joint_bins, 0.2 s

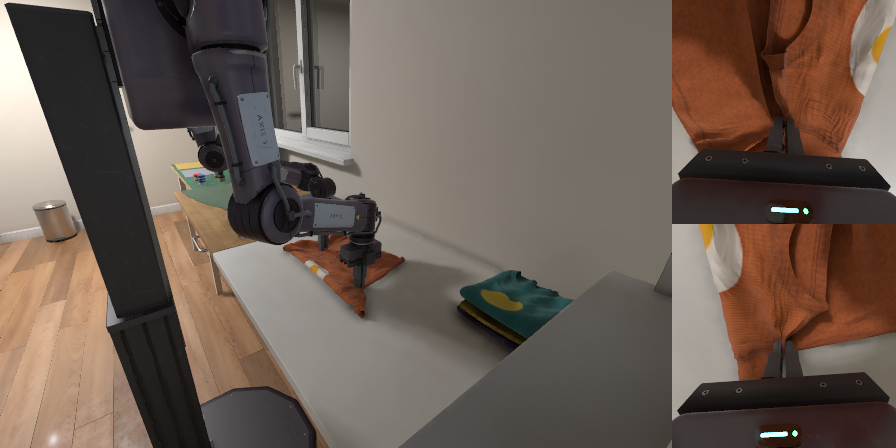R joints 1 6 -21 77 -27 -75 -43, 397 -110 819, -3 0 -100, 100 0 -3, 4. L joints 12 13 -26 68 -49 -68 -19, 427 134 821, -3 0 -100, -100 0 3, 4. Torso joints 939. Base. Camera -58 -679 1305, 51 77 -39, 83 -56 -1

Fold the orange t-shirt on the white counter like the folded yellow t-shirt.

123 132 126 140 129 127 131 11 121 131 131 143 124 125 133 10 128 128 128 128
